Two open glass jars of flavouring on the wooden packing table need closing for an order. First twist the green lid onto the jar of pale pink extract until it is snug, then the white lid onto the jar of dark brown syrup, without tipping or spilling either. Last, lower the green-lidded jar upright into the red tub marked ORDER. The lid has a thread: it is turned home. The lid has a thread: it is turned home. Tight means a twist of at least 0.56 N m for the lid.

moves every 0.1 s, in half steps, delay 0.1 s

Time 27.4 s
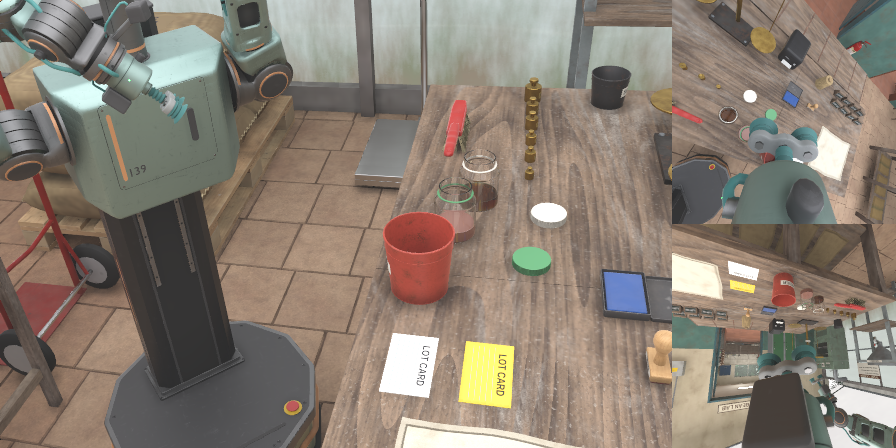C535 R433613484569572507471519594040e324587464 L548587544555579473501467406040e449563559

hold
R507506506499498498500 L503508497498498501500
R517518513495496495500 L504522493495496503500
R535534523488492491500 L510546484493490504500
R553550534483488485500 L518568476490484508500
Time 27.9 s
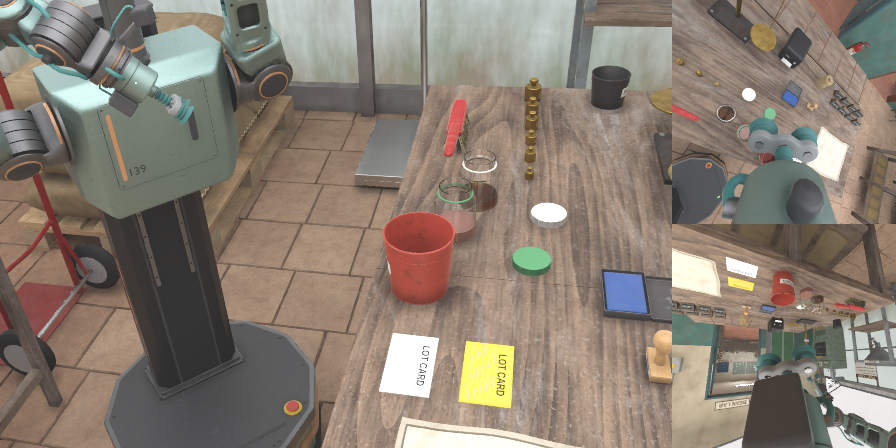C535 R437616487572569506469524592040e327587463 L549592542554579472505464407040e449564556

R564560541480486483500 L522584470487482509500e508512477
R566564541480486483500 L522592468485482511500e509510480
R565564545478486482500 L520594470485480511500
R565564545478486480500 L520594468485478511500
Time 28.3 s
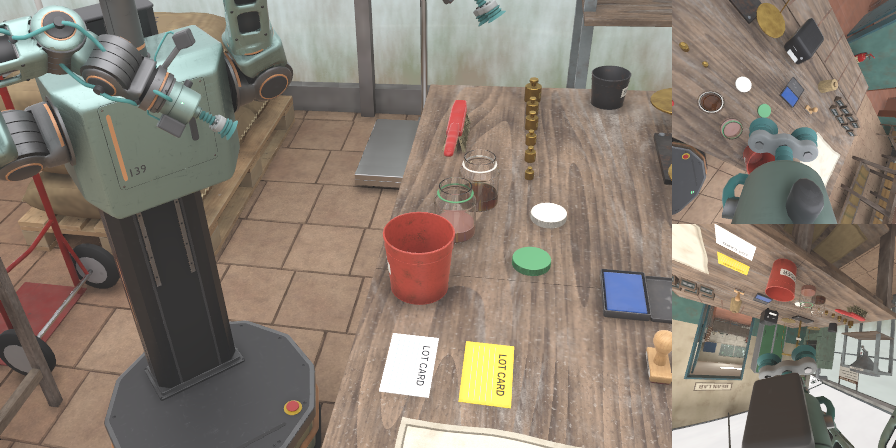C535 R451630496580560504464543583040e342588461 L554612536552581471521455413040e453567550

R566564543478488482500e593518492 L521592466485478511500
R566566541476488482500 L523594466487480511500
R567564544476490482500 L522594468488480514500
R565564545476490482500 L522594470490478516500
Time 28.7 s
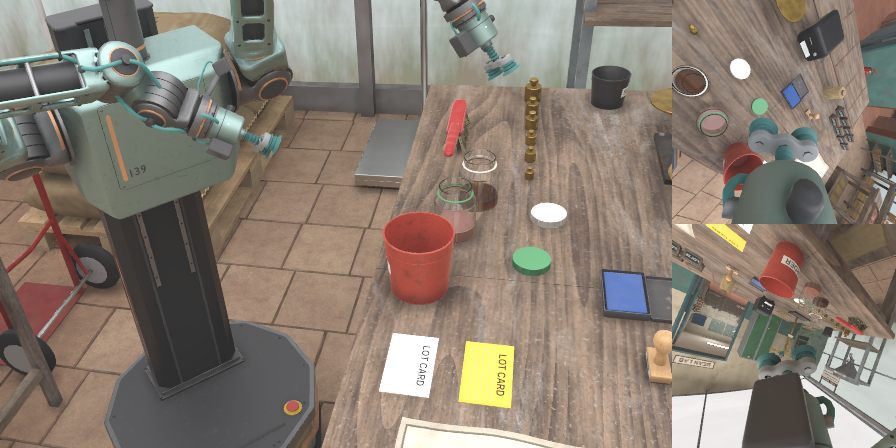C535 R464643504586551502463559572040e358591460 L558630529550582471536450421040e458571545

R565564545476490482500 L522594468493478519500
R566564543476492482500 L520594468497478522500
R566564541473492483500 L520592468498478524500
R566564541473492483500 L520590468502478525500
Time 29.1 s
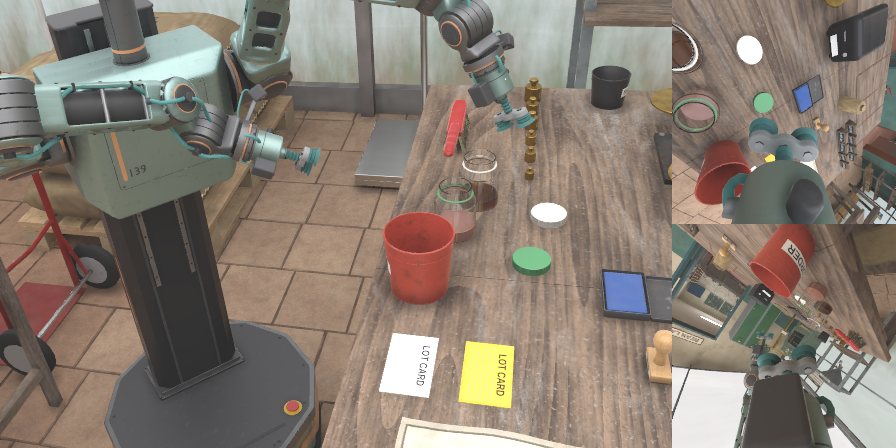C535 R478657514592540499468576557040e380599463 L563651522541588475557454432040e469578539

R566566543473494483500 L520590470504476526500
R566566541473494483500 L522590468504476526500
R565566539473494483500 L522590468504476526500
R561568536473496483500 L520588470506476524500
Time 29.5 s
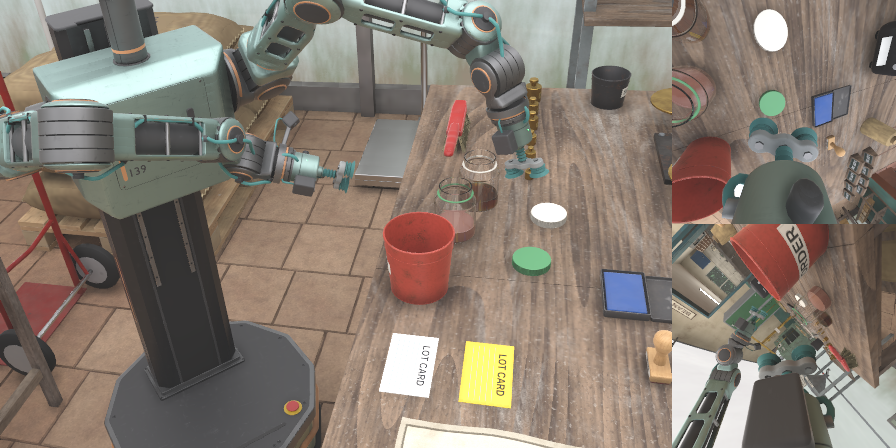C535 R495673524597526497477590536040e404614472 L568674514524596485578471444040e488591536

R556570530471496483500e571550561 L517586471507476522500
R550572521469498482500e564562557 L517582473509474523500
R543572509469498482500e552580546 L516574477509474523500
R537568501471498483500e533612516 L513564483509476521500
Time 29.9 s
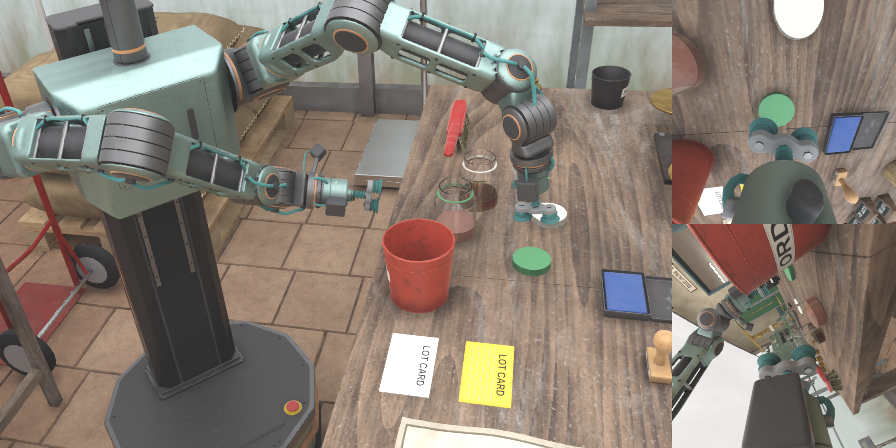C535 R505687529599514495487598517040e415623481 L572690509511599494590488458040e500601536

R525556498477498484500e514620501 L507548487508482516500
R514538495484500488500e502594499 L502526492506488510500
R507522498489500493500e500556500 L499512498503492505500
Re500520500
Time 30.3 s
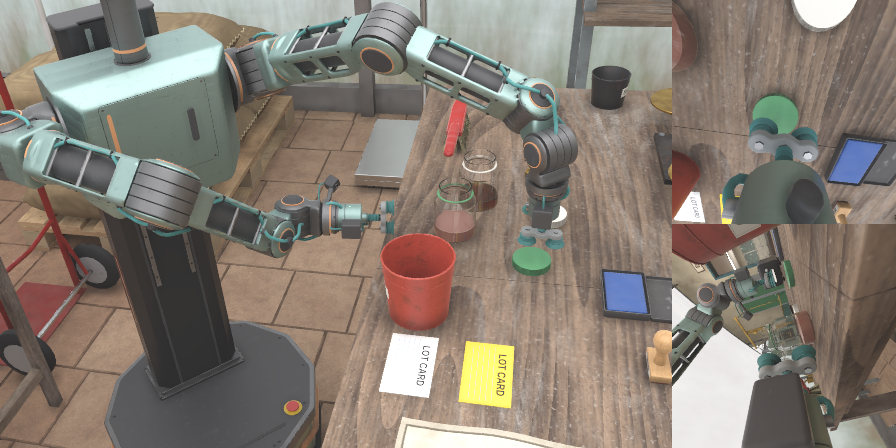C535 R510698529600504494496600501040e420648483 L573699507500600500595500470040e511613539

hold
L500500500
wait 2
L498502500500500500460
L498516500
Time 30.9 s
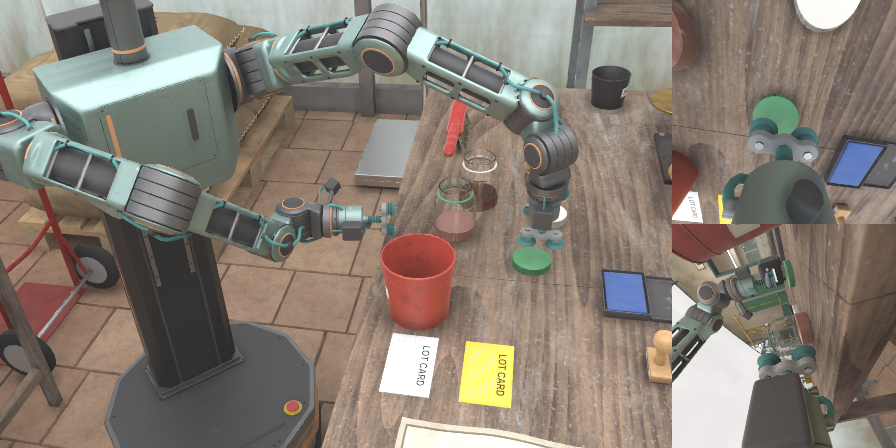C535 R510698529600504495496600500040e420648483 L573700507500600500595500470040e511613539

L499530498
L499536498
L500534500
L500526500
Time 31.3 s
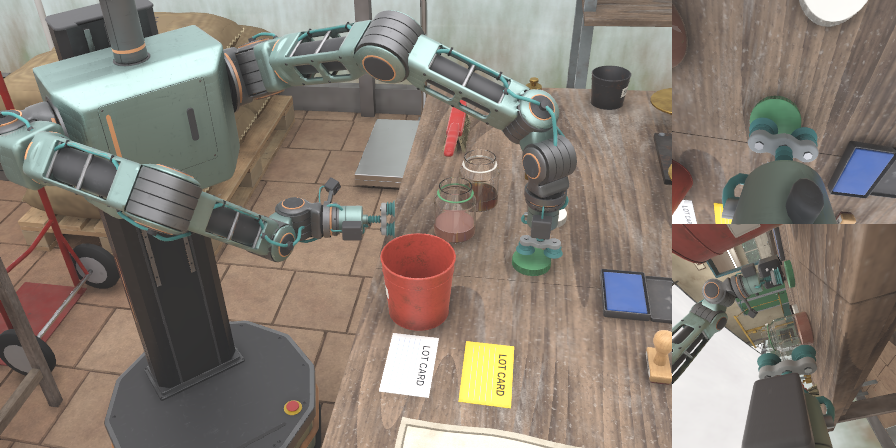C535 R510698529600504495496600500040e420648483 L573706506500600500595500470000e512618538

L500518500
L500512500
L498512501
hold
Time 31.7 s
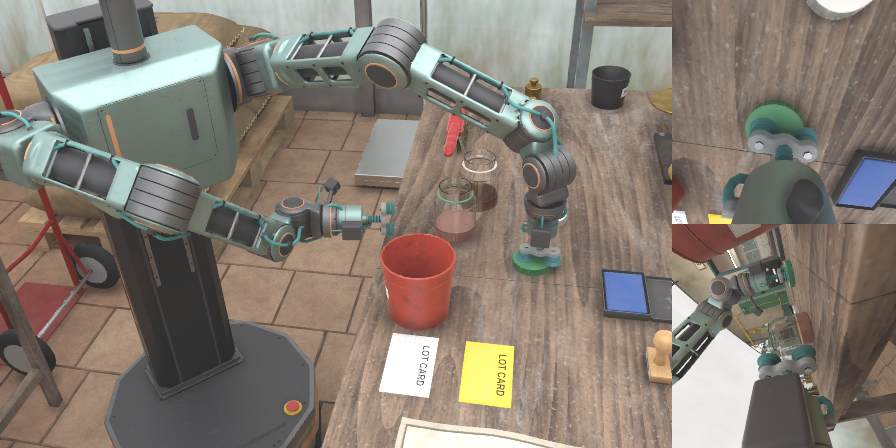C535 R510698529600504495496600500040e420648483 L573709506500600500595500470000e513619538

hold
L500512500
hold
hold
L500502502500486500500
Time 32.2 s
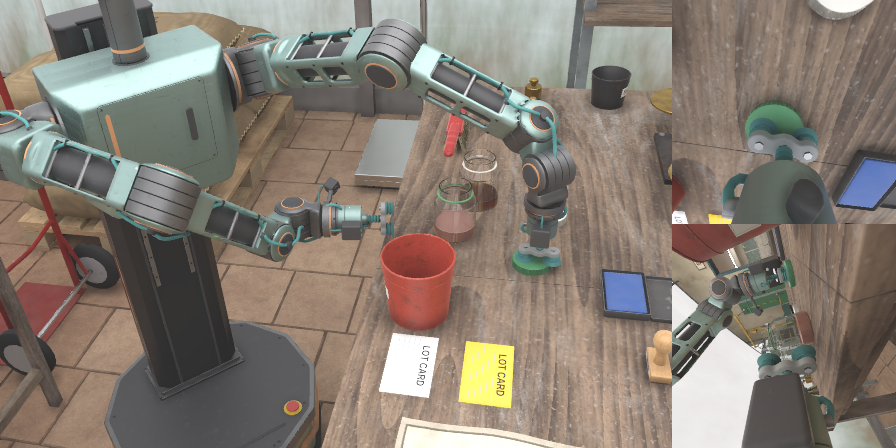C535 R510698529600504495496600500040e420648483 L573709506500600500595500470000e513619538

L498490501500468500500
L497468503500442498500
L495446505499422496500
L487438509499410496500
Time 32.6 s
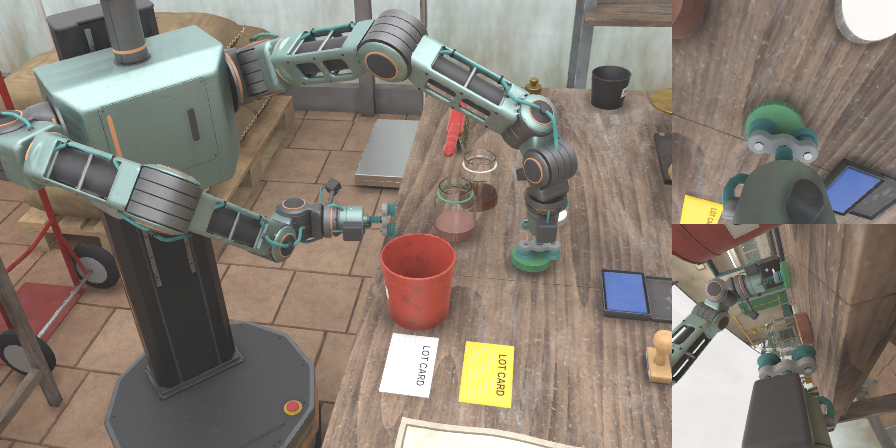C535 R510698529600504495496600500040e420648483 L572703507499600500600501510000e512612541

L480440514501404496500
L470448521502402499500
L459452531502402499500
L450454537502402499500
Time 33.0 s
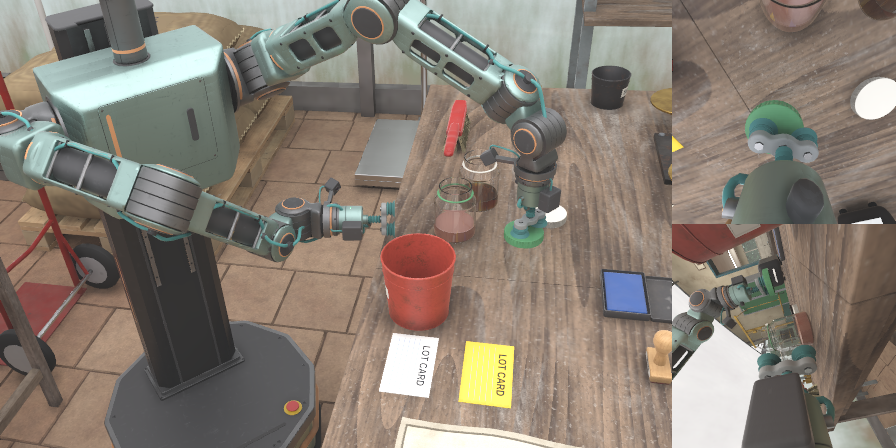C535 R510698529600504495496600500040e420648483 L566691512500600499567501574000e506597547

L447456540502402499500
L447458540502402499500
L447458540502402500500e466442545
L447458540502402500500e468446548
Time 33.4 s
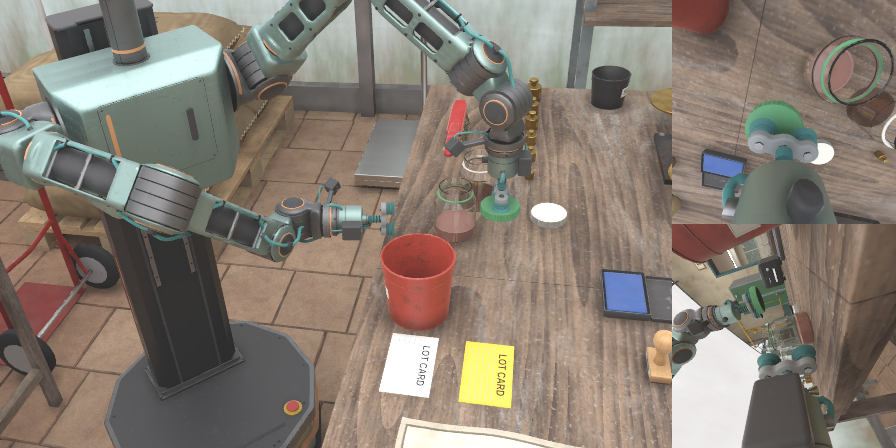C535 R510698529600504495496600500040e420648483 L556683520501600499508501600000e501585555

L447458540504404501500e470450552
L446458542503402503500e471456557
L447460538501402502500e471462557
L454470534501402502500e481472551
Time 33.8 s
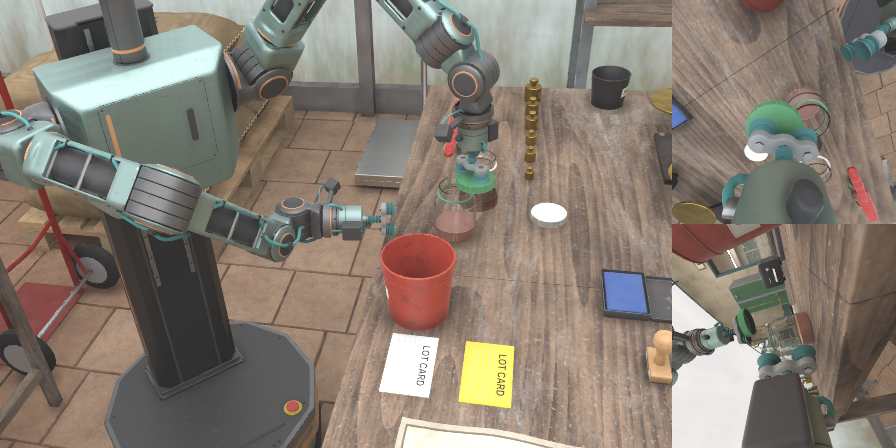C535 R510698529600504495496600500040e420648483 L543672530502600499431502573000e492571572

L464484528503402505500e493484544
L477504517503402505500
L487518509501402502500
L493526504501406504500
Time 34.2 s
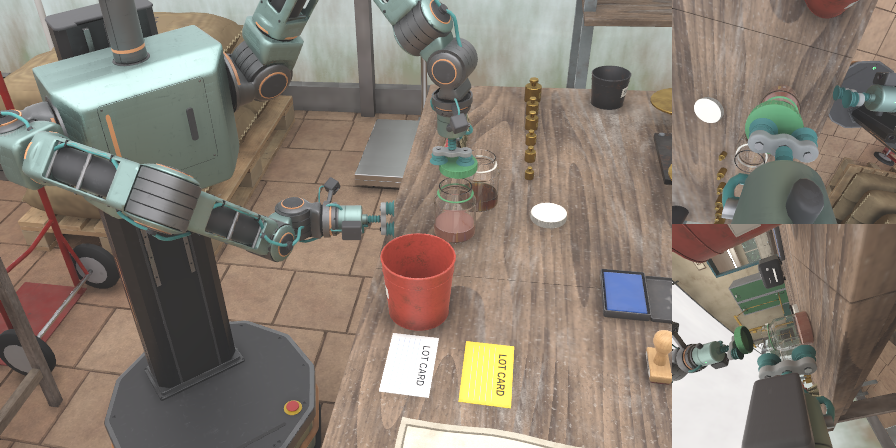C535 R510698529600504495496600500040e420648483 L537671534502600500401502516000e492569578

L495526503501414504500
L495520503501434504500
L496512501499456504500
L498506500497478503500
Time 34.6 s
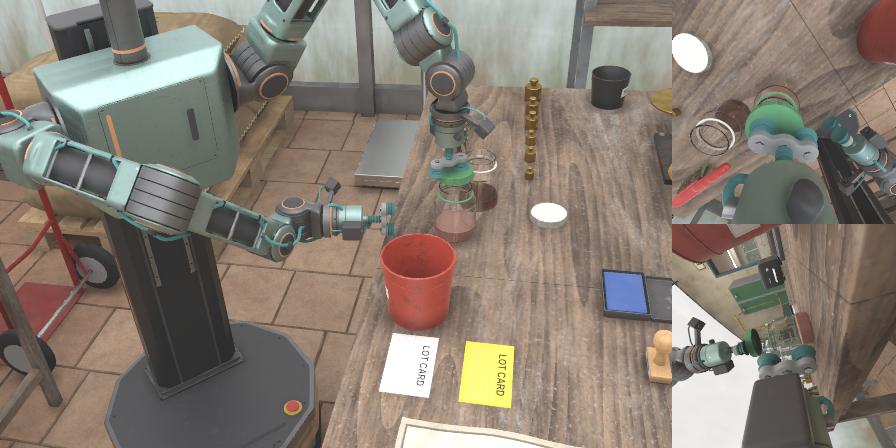C535 R510698529600504495496600500040e420648483 L536676535500600501409501457000e498572581

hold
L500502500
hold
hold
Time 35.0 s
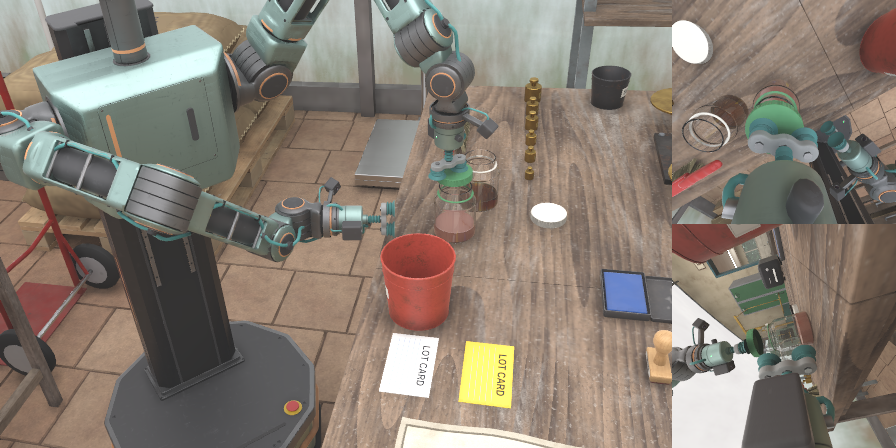C535 R510698529600504495496600500040e420648483 L536677535500600500411500455000e499572582

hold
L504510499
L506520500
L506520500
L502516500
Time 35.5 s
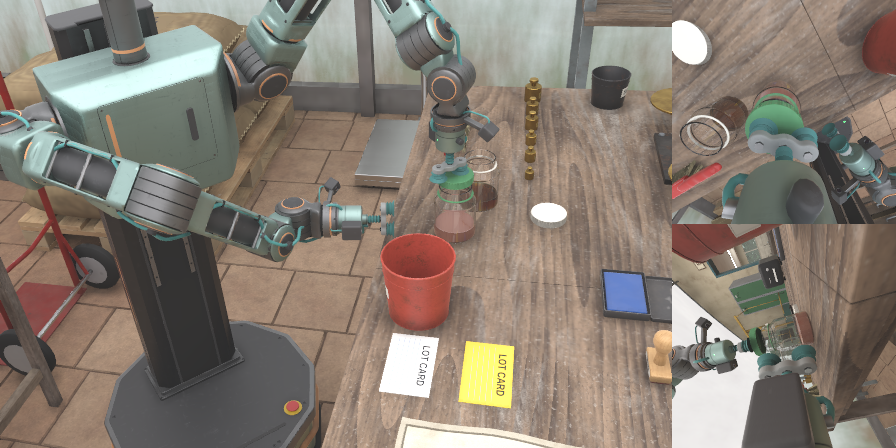C535 R510698529600504495496600500040e420648483 L537680535500600500411500455000e501574581

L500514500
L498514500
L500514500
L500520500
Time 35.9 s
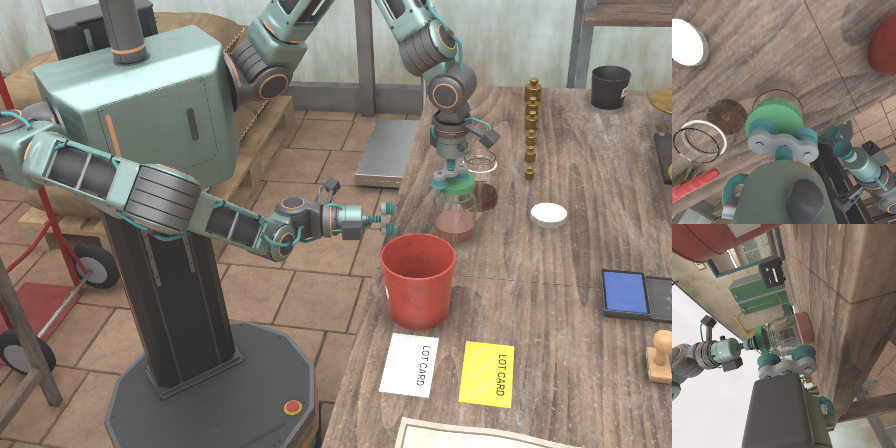C535 R510698529600504495496600500040e420648483 L537682535500600500411500455000e502575580

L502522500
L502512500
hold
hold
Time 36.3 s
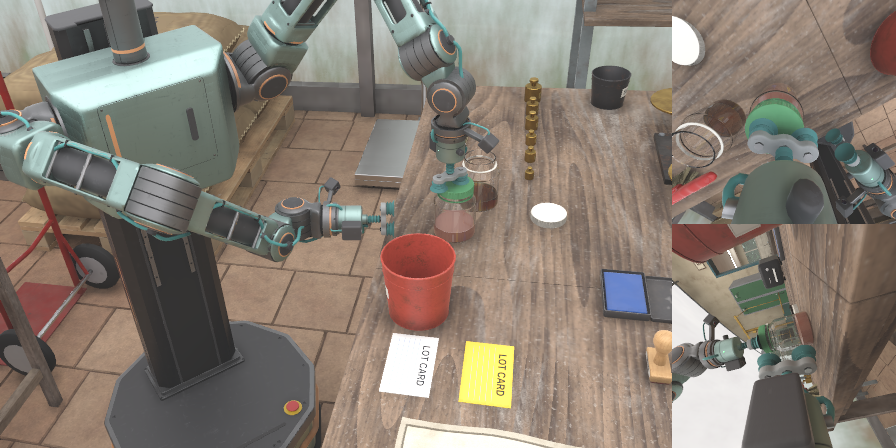C535 R510698529600504495496600500040e420648483 L537684535500600500411500455000e503576579

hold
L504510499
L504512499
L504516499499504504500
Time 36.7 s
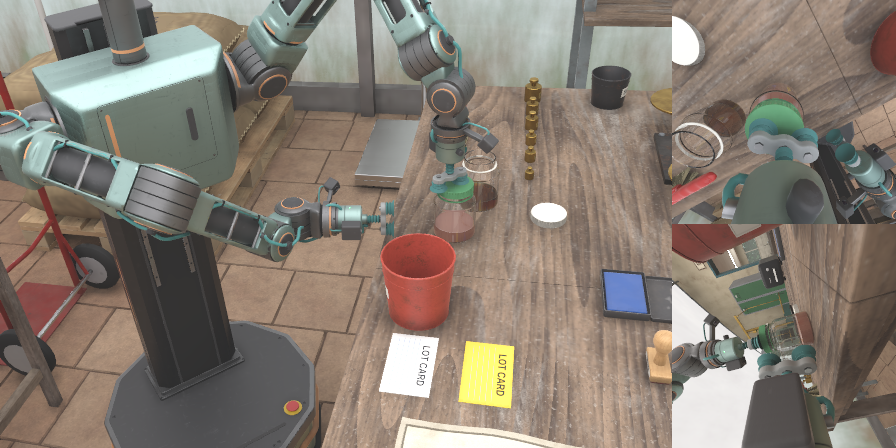C535 R510698529600503495497600500040e420648483 L537684535500600500411500455000e503576579

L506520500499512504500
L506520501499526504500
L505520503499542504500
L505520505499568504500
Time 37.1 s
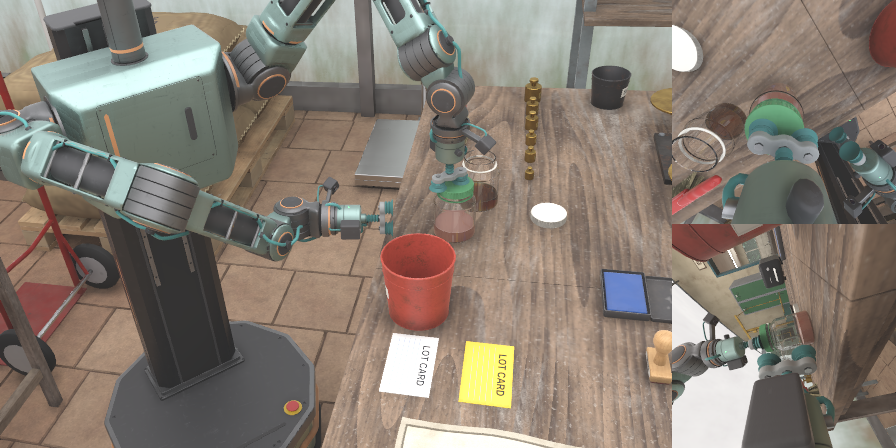C535 R509698529600503495497600500040e420648483 L536684535501600500405501468000e502575578

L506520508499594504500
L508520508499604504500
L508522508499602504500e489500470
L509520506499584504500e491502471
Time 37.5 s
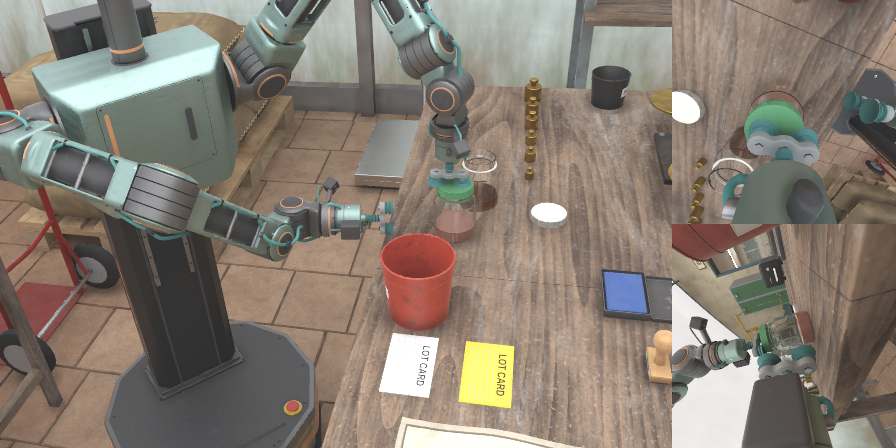C535 R509698529600503495497600500040e420648483 L537684537500600499406501535000e498574575

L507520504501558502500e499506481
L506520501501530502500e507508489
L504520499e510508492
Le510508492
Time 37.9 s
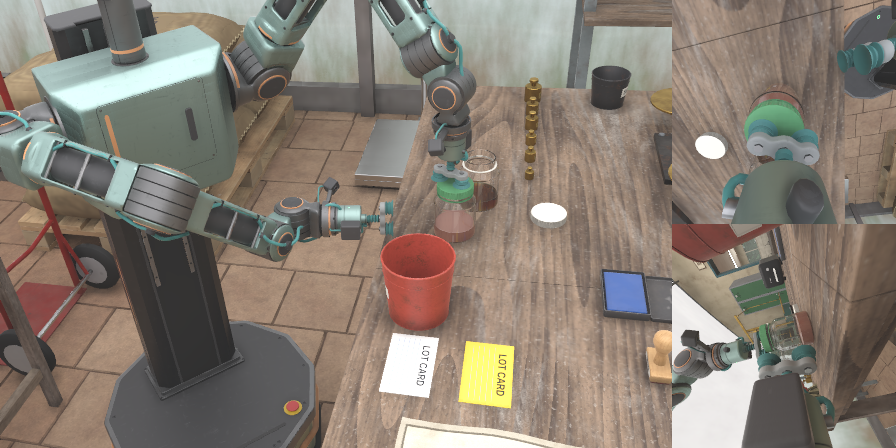C535 R510698529600503495497600500040e420648483 L537685538500600499424501565000e497573573

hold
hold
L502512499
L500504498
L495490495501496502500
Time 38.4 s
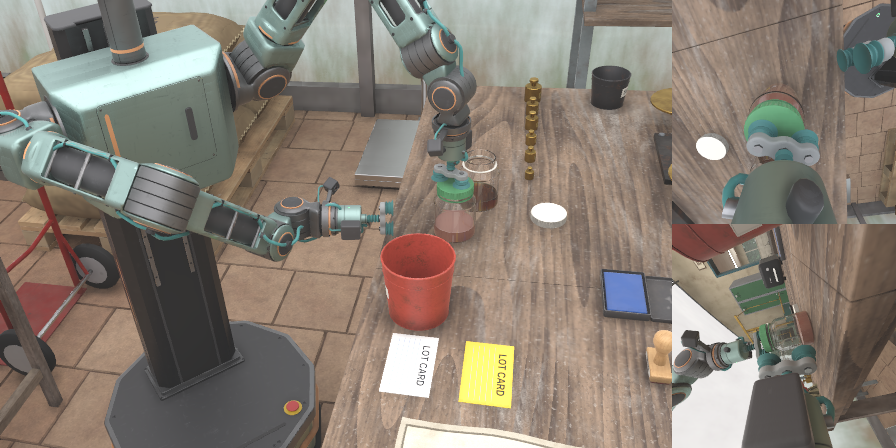C535 R510698529600503495497600500040e420648483 L537685538500600499424501565000e497573573

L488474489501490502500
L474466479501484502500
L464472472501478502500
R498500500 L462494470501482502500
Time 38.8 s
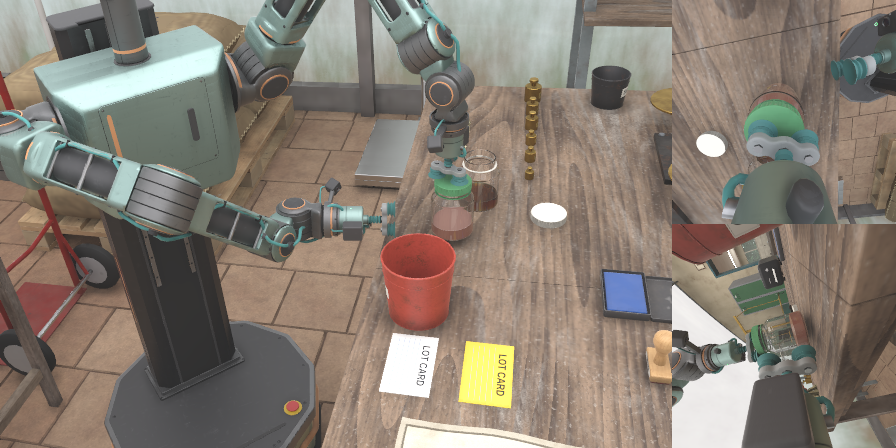C535 R510698529600504495496600500040e420648483 L534680535500600499419500558000e493570574

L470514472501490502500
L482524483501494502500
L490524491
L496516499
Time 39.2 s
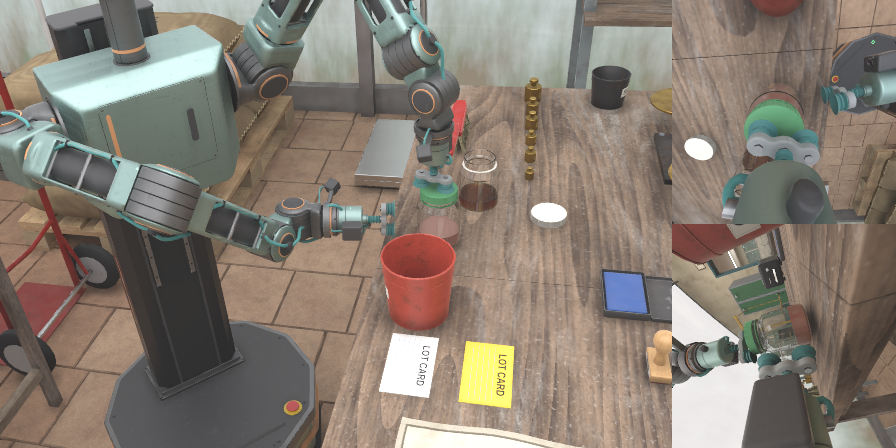C535 R510698529600504495496600500040e420648483 L528683530500600499414500552000e493572570

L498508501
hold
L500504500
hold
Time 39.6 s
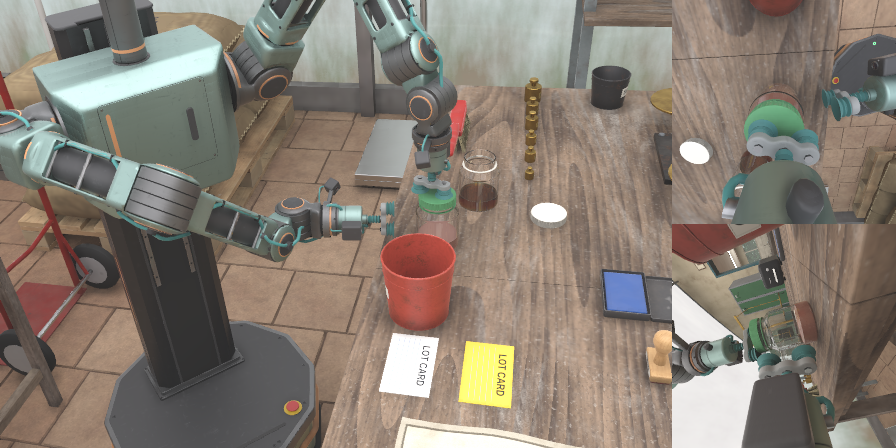C535 R510698529600504495496600500040e420648483 L528685529500600499414501552000e494572570

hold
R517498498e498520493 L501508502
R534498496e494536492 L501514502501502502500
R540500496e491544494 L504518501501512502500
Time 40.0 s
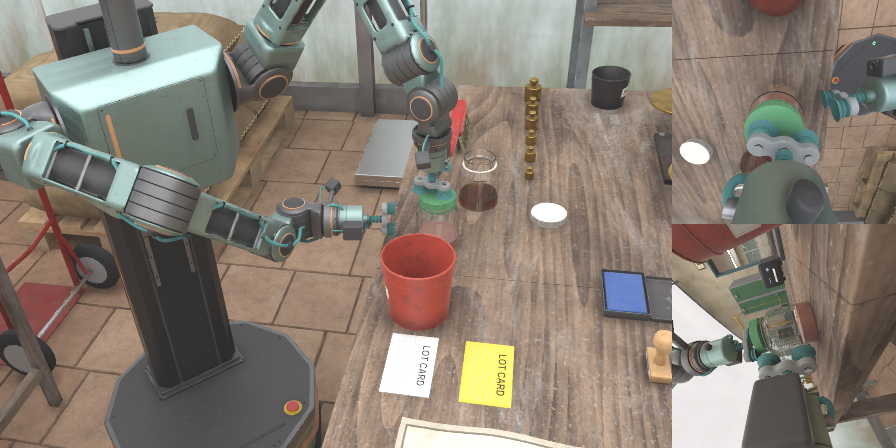C535 R512698529600504495496600500040e419652482 L528685529500600499414501552000e494572570

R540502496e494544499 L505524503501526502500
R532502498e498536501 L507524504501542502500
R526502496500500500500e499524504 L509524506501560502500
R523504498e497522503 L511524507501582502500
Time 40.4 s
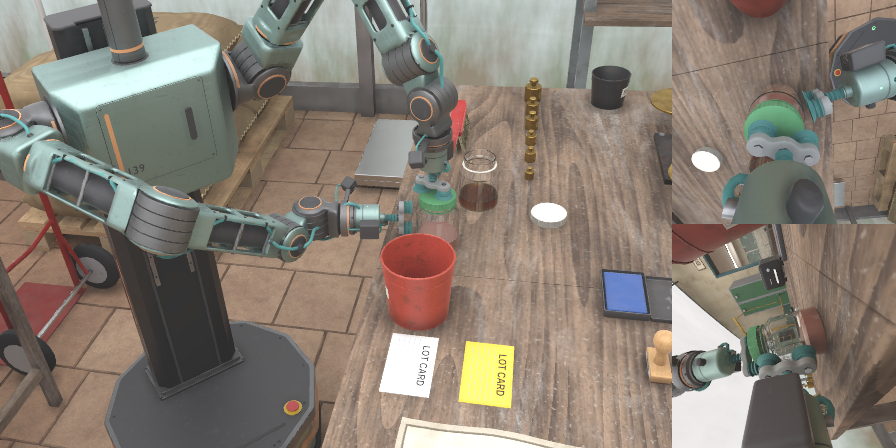C535 R519697528600503495497600500040e418660482 L528685530500600499429501571000e493572568

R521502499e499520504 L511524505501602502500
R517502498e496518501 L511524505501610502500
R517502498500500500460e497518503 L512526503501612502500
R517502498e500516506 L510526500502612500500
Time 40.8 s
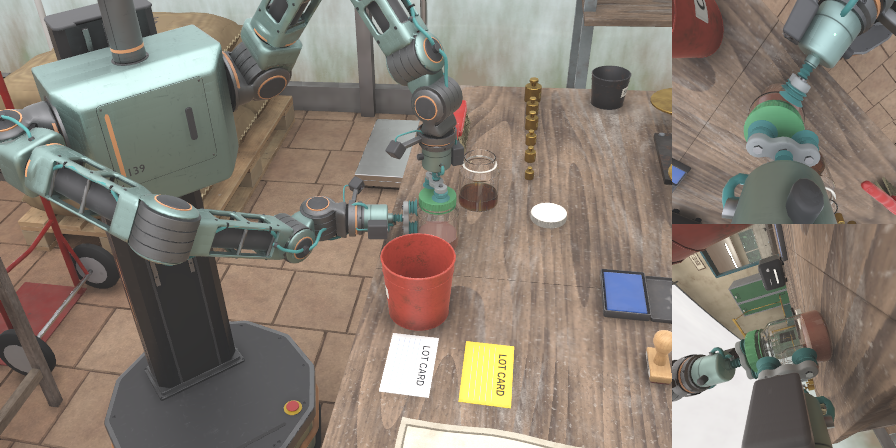C535 R523698528600503495497600500040e417664483 L530685530500600499496501600000e491573563

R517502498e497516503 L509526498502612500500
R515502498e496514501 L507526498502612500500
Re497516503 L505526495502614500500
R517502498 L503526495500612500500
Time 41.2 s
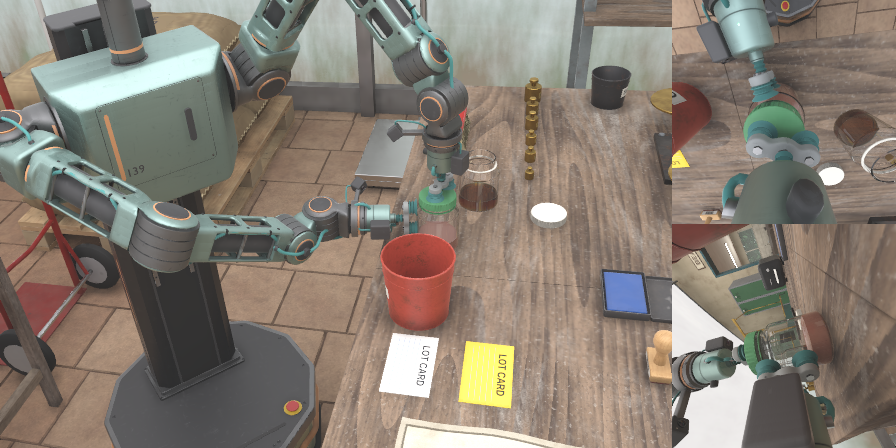C535 R523698528600503495497600500000e417667483 L532686529500600499564501577000e489574559

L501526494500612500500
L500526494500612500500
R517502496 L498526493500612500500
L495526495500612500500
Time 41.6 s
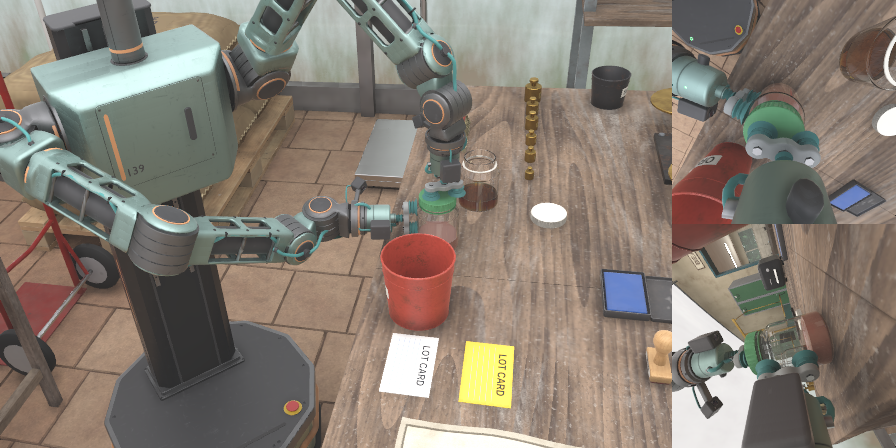C535 R523698528600503495497600500000e416668483 L533686527499600500600501505000e486576552

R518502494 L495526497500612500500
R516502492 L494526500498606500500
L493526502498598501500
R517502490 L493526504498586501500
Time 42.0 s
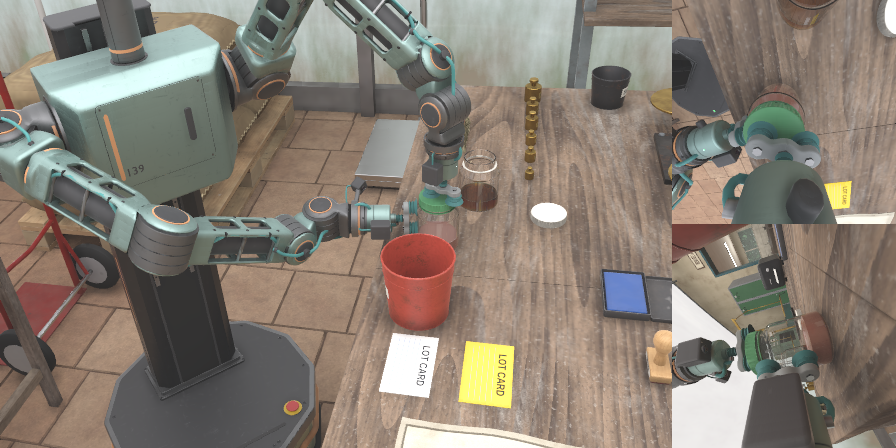C535 R523698528600504495496600500000e416668483 L532686525499600500573501431000e482578545

R517502488 L494528507498574500500
R516502485 L495528505498564501500
R516502483 L497528505498556501500
L497528505498552501500
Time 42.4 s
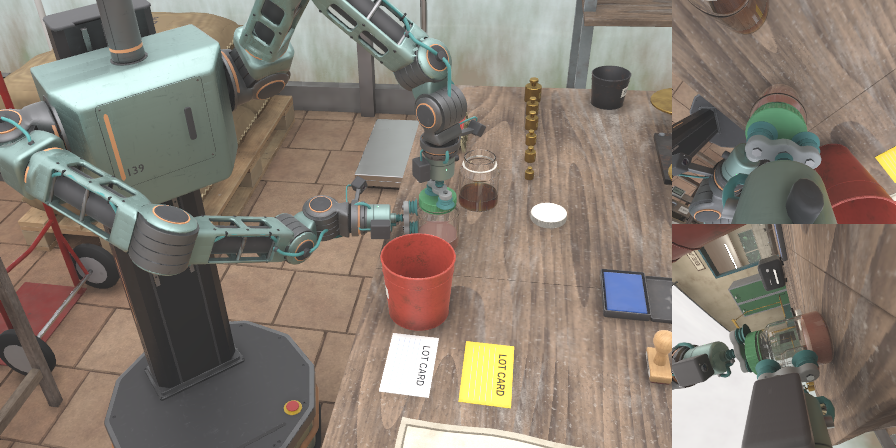C535 R523698528600504494496600500000e416668483 L530687525499600501524501403000e478580541

L497530505498550501500
L497528505498548501500
L497528505496544501500
L499528504495530503500
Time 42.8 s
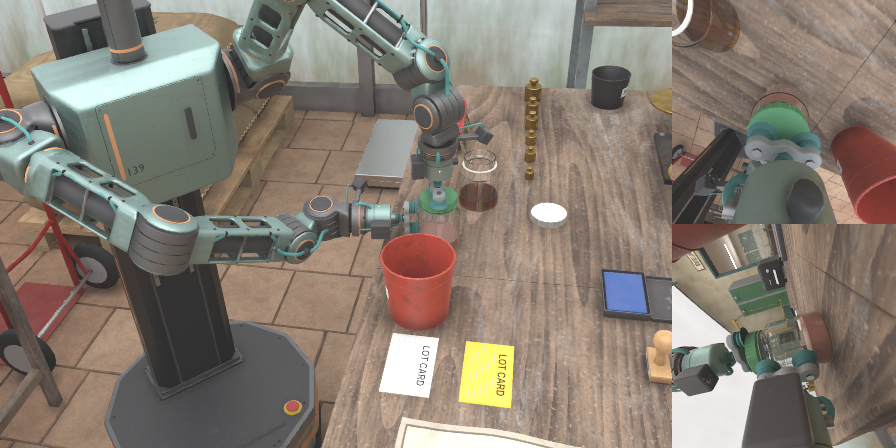C535 R524698528600504494496600500000e416668483 L529687526500600502494502400000e476581539

hold
hold
R506500485500500500530 L501520504496504499530
R495500486 L499512504
